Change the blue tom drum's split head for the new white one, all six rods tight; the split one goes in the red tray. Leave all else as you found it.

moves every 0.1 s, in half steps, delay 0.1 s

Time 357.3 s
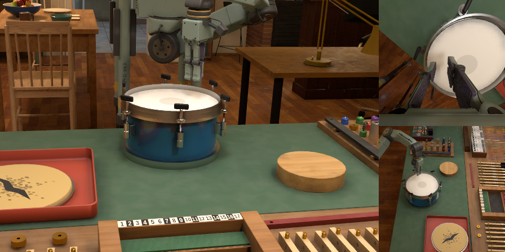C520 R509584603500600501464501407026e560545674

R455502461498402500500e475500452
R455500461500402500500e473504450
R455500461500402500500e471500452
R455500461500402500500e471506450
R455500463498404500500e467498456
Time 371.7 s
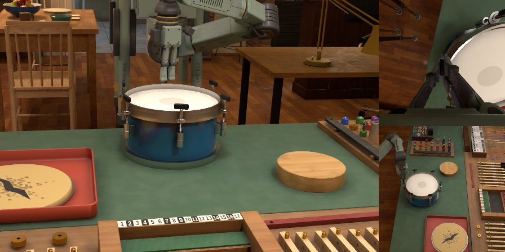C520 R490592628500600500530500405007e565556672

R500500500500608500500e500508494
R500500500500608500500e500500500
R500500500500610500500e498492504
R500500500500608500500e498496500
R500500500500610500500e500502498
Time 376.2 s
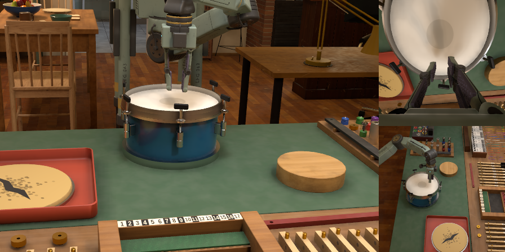C520 R500585573500600500596500526026e543546649

R511502449500402498500
R509500451498406498500
R507500453498406498500e466490478
R507500455498414500500e467490480
R507500461498424500500e469496480
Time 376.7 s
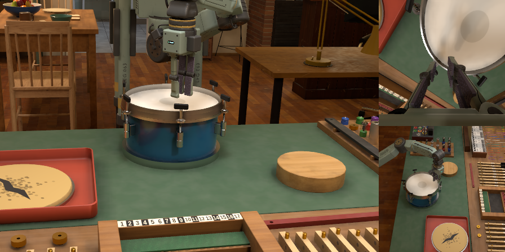C520 R502585561500600500543500590026e534545642

R506500470498438500500e475500484
R505500478500454500500e481500487
R501500488500476500500
hold
R500500498498500498500
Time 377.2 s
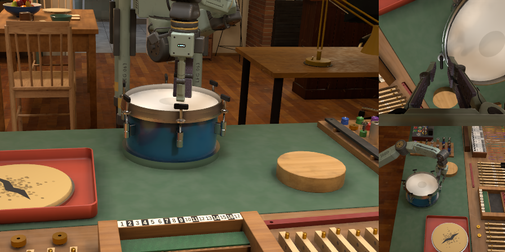C520 R503585555500600501510499600026e529545639

hold
hold
hold
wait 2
R500518500500498500497
R500534500500496502500
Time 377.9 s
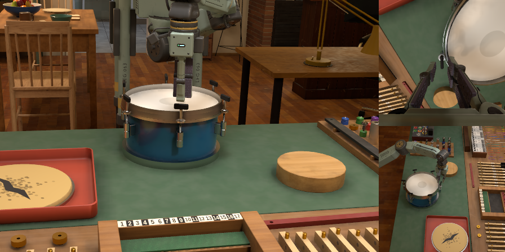C520 R503586555501600500509500600025e530545639

R500538500
R502530502
R500516502
hold
hold
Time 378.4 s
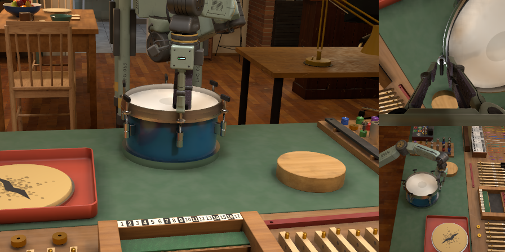C520 R503592555500600500508500600023e533548639

R500500500500500500477
hold
hold
hold
hold
hold
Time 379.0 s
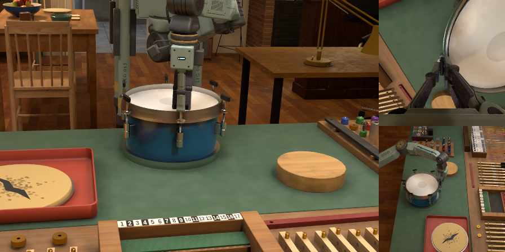C520 R503592555500600500508500600007e533548639

hold
hold
R500500500502506500500
R500500500500542500500
R500500500500582500500e500506496
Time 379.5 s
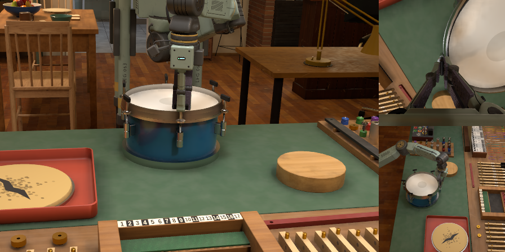C520 R503592555500600500512500599007e533549639

R500500500500604498500
R500500500500608500500
R500500500500608500500e502510496
R500500500500608500500
R500500500500608500500
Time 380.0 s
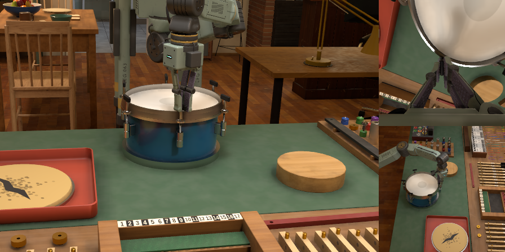C520 R503592555500600500587500550007e533551638

R500500500500610500500e502512496
R500500500498608500500
R500500500498606500500
R500500500500606500500e502510498
R500500500498606500500
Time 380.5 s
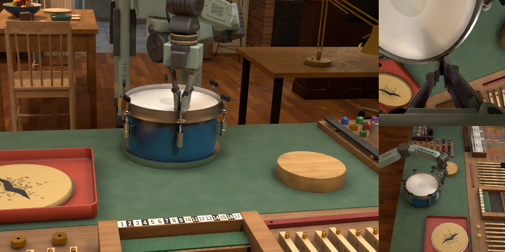C520 R503592555500600500590500456007e534555637

R500500500498608500500e504506500
R500500500500610500500
R500500500500608500500
R500500500500610500500e502508498
R500500500500612500500
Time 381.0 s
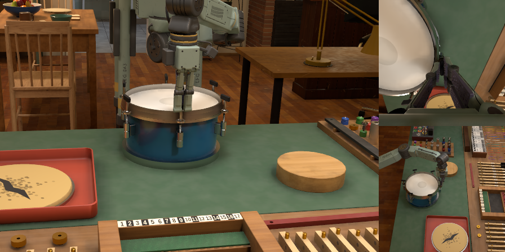C520 R503592555500600500516500401007e534557636

R500500500500612500500e502506500
R500500500500612500500
R500500500500614500500e502508500
R500500500500614500500
R500500500500606500500e502504500
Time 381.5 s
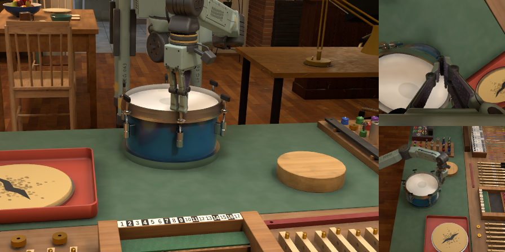C520 R503592555500600500428500430007e534559635

R500500502500572500500
hold
hold
hold
R502500500502508500514
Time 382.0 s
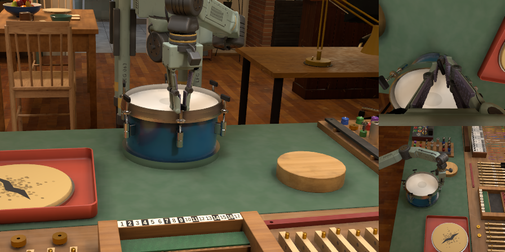C520 R502592555500600499408500461015e535560635

hold
hold
hold
hold
hold
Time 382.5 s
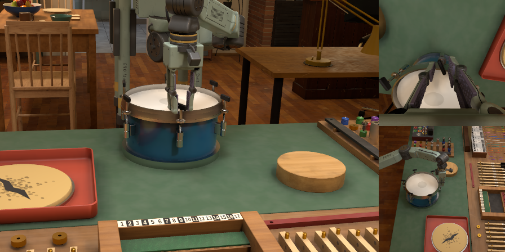C520 R503592555500600500407500464029e534560635

R500486500
R500458500
R498432504500500500531
R497416510
R497424512e474458506
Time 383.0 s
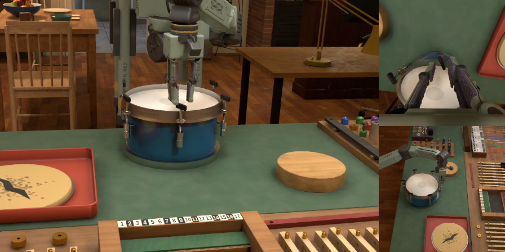C520 R503582556500600500406500465032e530554635

R497442510e481464509
R498466506
R500484502500500500500
hold
hold
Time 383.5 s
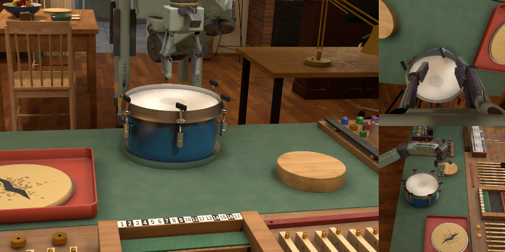C520 R502571558500600500406500465060e527549636

hold
hold
hold
hold
hold
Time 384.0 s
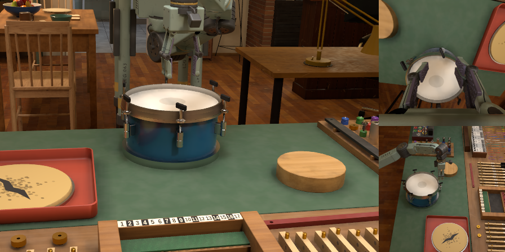C520 R502571558500600500406500465060e527549636

hold
hold
hold
hold
hold
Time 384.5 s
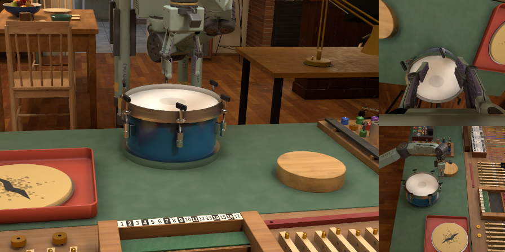C520 R502571558500600500406500465060e527549636

done
